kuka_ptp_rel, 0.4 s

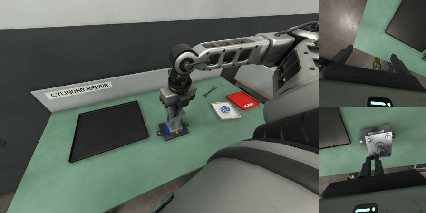R joints 111 70 -109 135 -84 85 -107, 307 -243 160, -1 0 -100, -15 -99 0, 12. L joints -31 133 36 111 123 -75 42, 394 257 252, 0 0 -100, 0 -100 0, 110. Torso joints 450. Base. Head -33 45. Camera 108 -44 475, 59 -39 -71, -54 -84 0

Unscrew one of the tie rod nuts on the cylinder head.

R: PTP_REL {A1 -1.18, A2 0.20, A3 1.27, A4 0.12, A5 -0.19, A6 0.24, A7 9.63}
R: GRIP(26.9)
L: PTP_REL {A1 0.06, A2 -0.08, A3 -0.05, A4 0.18, A5 -0.09, A6 0.07, A7 0.10}
